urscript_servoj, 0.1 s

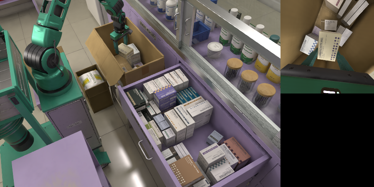R joints -37 44 -18 117 -21 16 -81, 721 203 637, -1 15 -99, -93 -35 -4, 73. Camera 357 -996 1617, 23 60 -77, 89 -44 -8
servoj([-0.6376, 0.7607, -0.3140, 2.0410, -0.3635, 0.2843, -1.4057])
rq_move(109)

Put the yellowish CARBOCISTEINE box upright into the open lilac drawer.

servoj([-0.5832, 0.6814, -0.3576, 2.0866, -0.3801, 0.3396, -1.4696])
rq_move(114)
